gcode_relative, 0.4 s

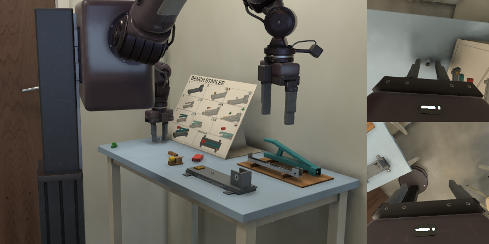R 376 -290 290, 0 0 -100, 0 -100 0, 110. L 302 634 18, -1 0 -100, 94 35 -1, 39. Base. Camera -126 -1305 506, 26 94 -21, 96 -26 0

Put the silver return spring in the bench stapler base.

T1 G91 G1 X-0.4 Y-0.3 Z0.1
T2 G91 G1 X-0.6 Y-0.2 Z-0.4 A-0.1 B0.1 C0.0 S0.1
